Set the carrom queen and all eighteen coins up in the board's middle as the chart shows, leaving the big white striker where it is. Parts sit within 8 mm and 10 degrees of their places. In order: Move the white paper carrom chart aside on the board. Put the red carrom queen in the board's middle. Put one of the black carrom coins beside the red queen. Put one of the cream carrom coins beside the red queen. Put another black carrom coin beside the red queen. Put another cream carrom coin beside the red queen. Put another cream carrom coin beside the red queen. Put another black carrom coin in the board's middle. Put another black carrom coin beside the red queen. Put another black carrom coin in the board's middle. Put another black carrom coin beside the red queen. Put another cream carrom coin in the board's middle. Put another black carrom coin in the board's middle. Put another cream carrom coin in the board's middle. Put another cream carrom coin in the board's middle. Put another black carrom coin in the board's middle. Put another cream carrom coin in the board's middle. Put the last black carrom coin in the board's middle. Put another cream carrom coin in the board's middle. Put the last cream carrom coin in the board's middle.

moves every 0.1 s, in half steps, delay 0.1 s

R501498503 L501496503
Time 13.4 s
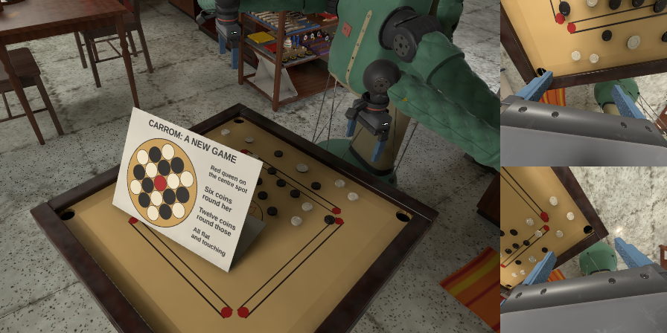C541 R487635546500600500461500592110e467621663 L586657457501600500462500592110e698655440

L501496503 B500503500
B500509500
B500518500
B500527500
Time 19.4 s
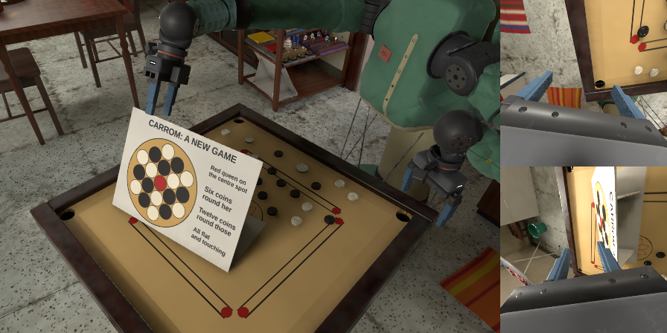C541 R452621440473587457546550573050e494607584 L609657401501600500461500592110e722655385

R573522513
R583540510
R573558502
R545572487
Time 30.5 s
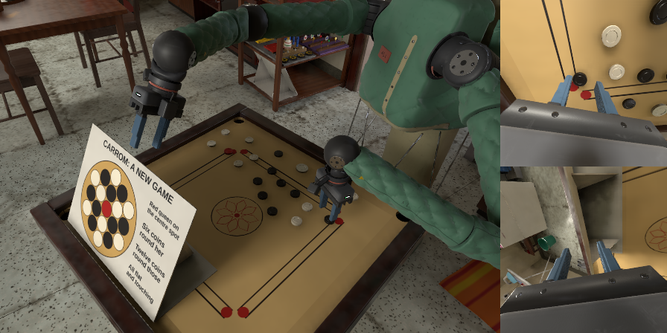C541 R446626415465587464560550562050e507603553 L559693430501600499458501591043e665676383

L424496585e394464495
L422498584502498501500e389458499
L424496585502498501500e389452504
L423496587502496501500e388448508
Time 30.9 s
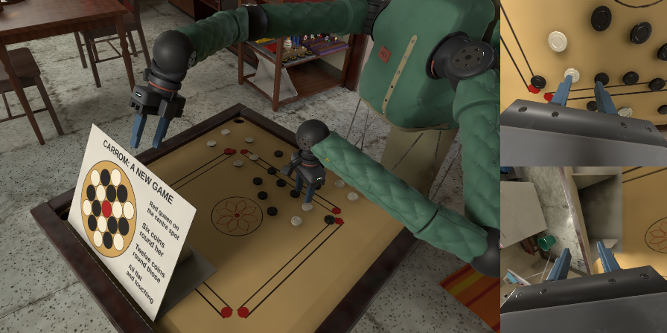C541 R446626415465587464560550562050e507603553 L541693450501600499457501590043e641667382

L425496583e392468522
L421496586e389472530
L425498583502498501500e392486541
L424496585e393498551
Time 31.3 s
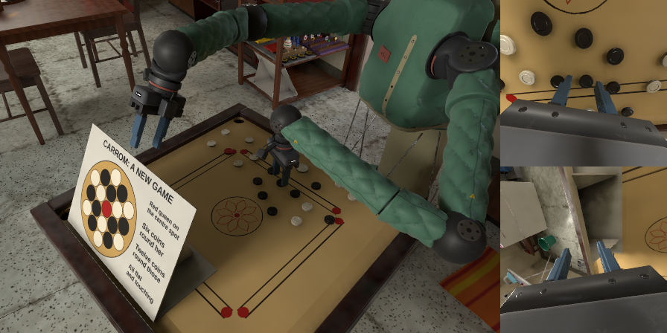C541 R446626415465587464560550562050e507603553 L527693464501600500455501589043e619660388

L423498587499498502500
L421496586499498502500e399502561
L423498587e402478556
L425496583502498501500e408478557
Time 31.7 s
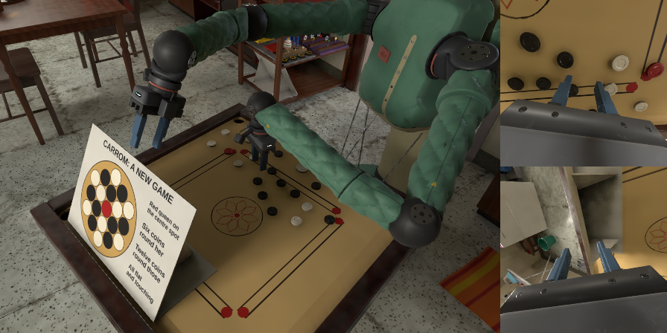C541 R446626415465587464560550562050e507603553 L510693481501600499454501589043e598658399

L428498583502498501500e413492565
L433504574e425508567
L441508565499498502500
L458514547
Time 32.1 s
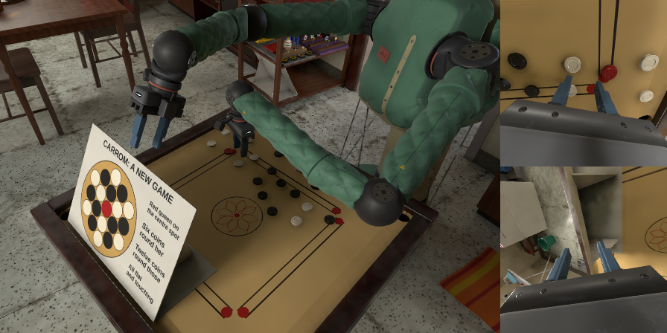C541 R446626415465587464560550562050e507603553 L495694497501600500453500588043e582657412

L472512535499498502500
L487506518
L495502509
hold
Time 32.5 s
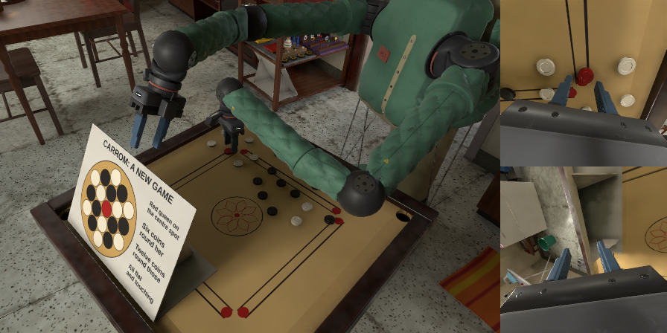C541 R446626415465587464560550562050e507603552 L490696503500600499452501588043e578658416

hold
L501496503
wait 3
L500498500
hold
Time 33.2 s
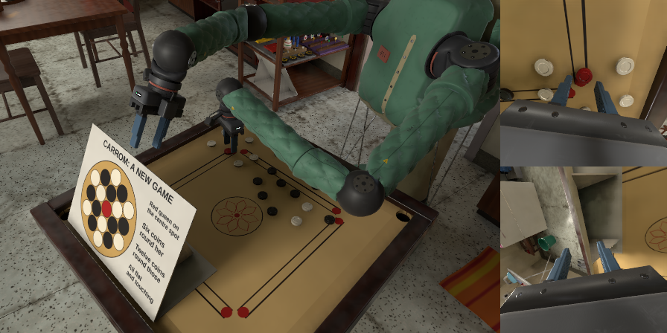C541 R446626415465587464560550562050e507603553 L490696503500600499452501588043e578658416

hold
hold
L494508499
L490516494
L493518496
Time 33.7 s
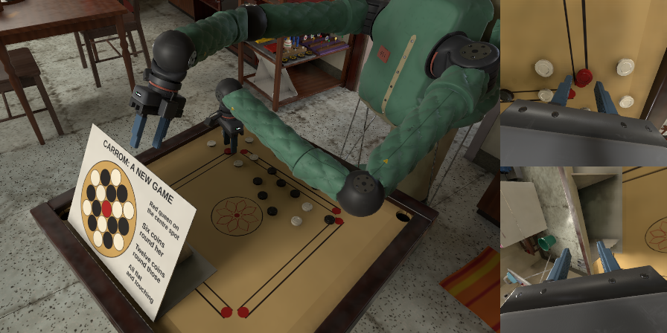C541 R446626415465587464560550562050e507603553 L489698503500600499452501588043e578659416

L498510499
L499504502
hold
hold
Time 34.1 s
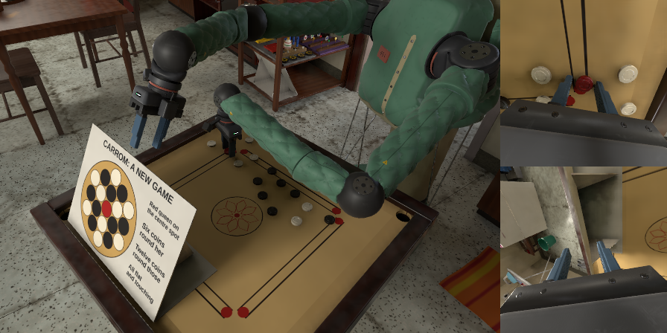C541 R446626415465587464560550562050e507603553 L488700502500600499452501588043e578660416

L501496503500500500481
hold
hold
hold
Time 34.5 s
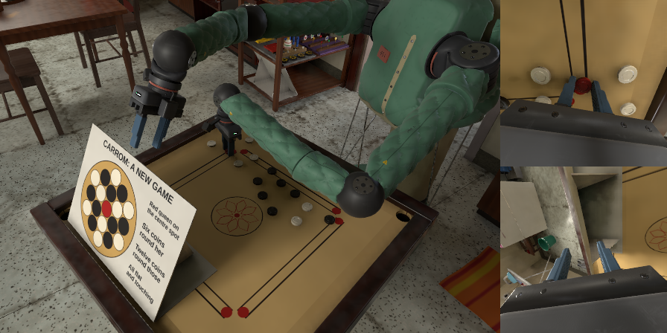C541 R446626415465587464560550562050e507603553 L488700502500600499452501588030e578660416

L502494501
L502484501500500500493
L503474499
L503468488
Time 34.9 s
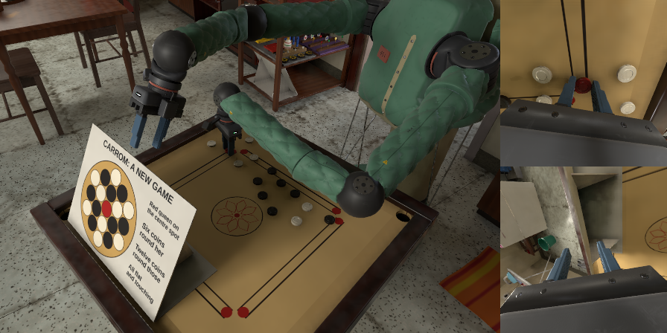C541 R446626415465587464560550562050e507603553 L488698502500600500452500588030e578659416

L507472469500498500500
L509478445
L513484424500498500500e539490458
L512488405500498500500e547488451
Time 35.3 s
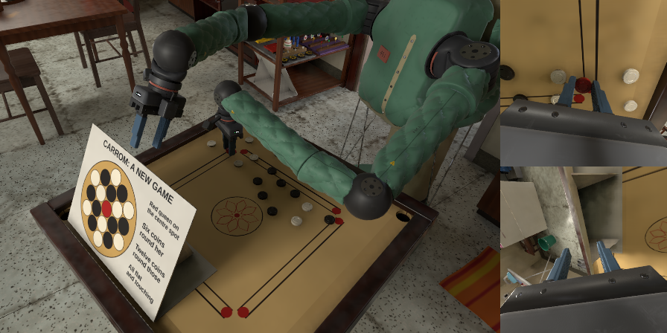C541 R446626415465587464560550562050e507603552 L490694491500600500451500587030e584656410

L513494396e553490450
L515498393500498500500
L516498391
L515496393498498499500
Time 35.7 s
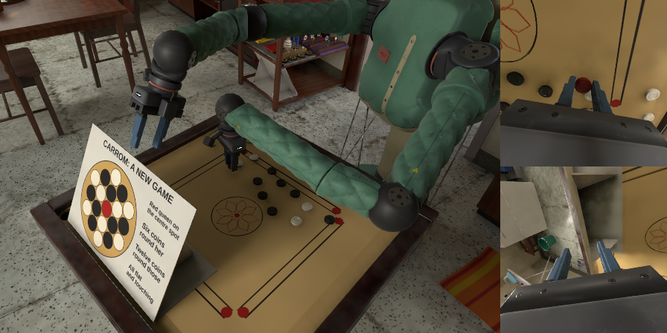C541 R446626415465587464560550562050e507603553 L493693469500600500450500587030e596654399

L516496391498496499500
L516496391e552490463
L516498395e550488467
L514502401
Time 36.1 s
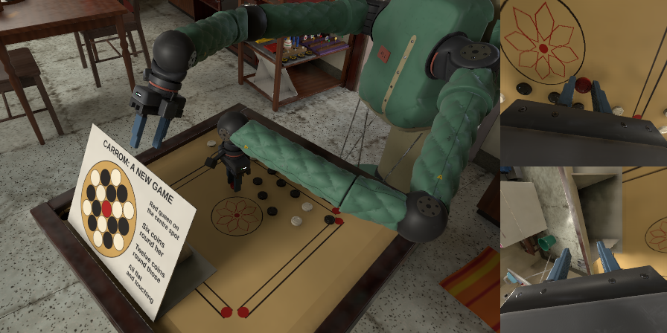C541 R446626415465587464560550562050e507603553 L496693446500600500448500586030e608651390

L512508414500498500500
L509512433
L507512453
L505508475497498501500
